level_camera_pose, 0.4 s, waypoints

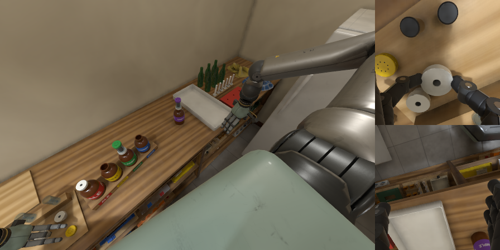R 269 563 448, 1 100 0, -85 1 -52, 126, tips 0 -75 145, 23 74 147, 0 74 147, -23 74 147. L -633 731 -38, 0 100 0, -99 0 -13, 34, tips 0 26 144, 23 -90 139, 0 -26 146, -23 -92 138. Base. Camera 1660, 0 79 61, 100 0 0
R567641362501600500415501448126t500500500i500500500m500500500r500500500 L342683240500600500401500487034t500500500i500500500m500500500r500500500 B500500500

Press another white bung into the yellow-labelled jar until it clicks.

L351666252500600500401500487019t500458476i500501500m500559454r500504503
